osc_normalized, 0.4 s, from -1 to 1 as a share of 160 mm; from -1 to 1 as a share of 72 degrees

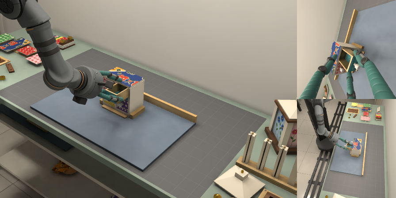R 734 -87 144, 64 53 -56, 33 -85 -42, 65. Base. Camera 557 -1235 864, 22 81 -54, 97 -22 5

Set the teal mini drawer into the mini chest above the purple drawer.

[0.144, 0.122, 0.004, 0.000, 0.000, 0.000, 0.13, 0.000, 0.000, 0.000]
